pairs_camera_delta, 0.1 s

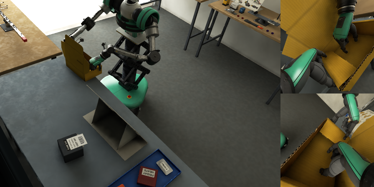R -473 -212 1910, -12 71 69, 71 55 -44, 41, tips 16 8 125, 15 85 125, 6 43 74, -10 41 66, -21 39 59. L -359 -178 1823, -25 73 63, 87 -11 47, 65, tips 16 9 123, 16 -98 126, 6 -43 74, -10 -40 66, -22 -39 59. Base. Camera 2059, 12 -71 -70

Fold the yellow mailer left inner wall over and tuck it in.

R: position x=-3 y=+16 z=+18 rotation rx=+0.4 ry=+1.0 rz=-0.3 grip=-15 thumb thumb_x=+4 thumb_y=+18 thumb_z=+0 index index_x=+0 index_y=-6 index_z=+0 middle middle_x=+0 middle_y=+0 middle_z=+0 little little_x=+0 little_y=+0 little_z=+0 | L: position x=-1 y=+6 z=+3 rotation rx=+0.5 ry=+1.4 rz=-0.6 grip=-15 thumb thumb_x=-1 thumb_y=-13 thumb_z=+2 index index_x=-1 index_y=+7 index_z=+0 middle middle_x=+0 middle_y=+0 middle_z=+0 ring ring_x=+0 ring_y=+0 ring_z=+0 little little_x=+0 little_y=+0 little_z=+0
